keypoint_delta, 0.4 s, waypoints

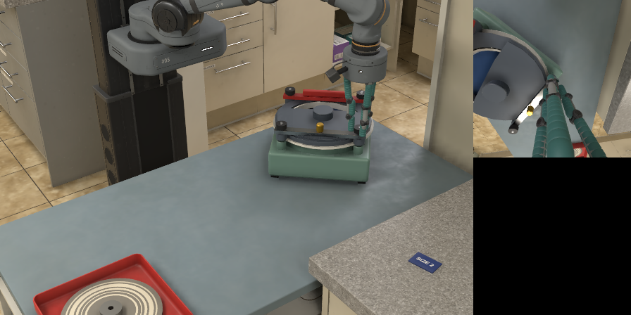R 270 844 1478, 0 100 0, 94 0 -33, 26. Base. Camera 993, -2 53 85, 100 3 0

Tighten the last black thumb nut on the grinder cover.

R500500502533500525467500475
